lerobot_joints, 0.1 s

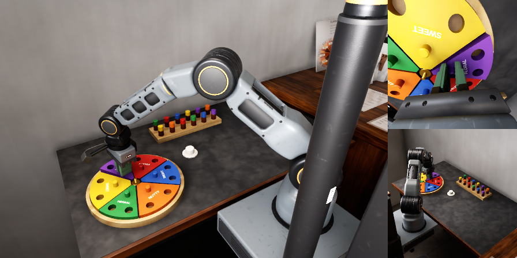R joints -43 42 83 -3 51 -57, 467 365 49, 8 1 -100, 97 21 8, 15. Torso joints 480. Base. Camera -251 493 621, 74 -41 -53, -50 -87 -3
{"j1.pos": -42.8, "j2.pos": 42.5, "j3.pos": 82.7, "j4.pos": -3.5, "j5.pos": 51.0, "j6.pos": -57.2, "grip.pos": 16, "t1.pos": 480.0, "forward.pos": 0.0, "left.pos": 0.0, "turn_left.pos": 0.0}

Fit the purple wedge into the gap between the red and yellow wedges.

{"j1.pos": -42.6, "j2.pos": 42.9, "j3.pos": 82.1, "j4.pos": -2.6, "j5.pos": 52.1, "j6.pos": -58.0, "grip.pos": 0, "t1.pos": 480.0, "forward.pos": 0.2, "left.pos": 0.0, "turn_left.pos": 0.0}
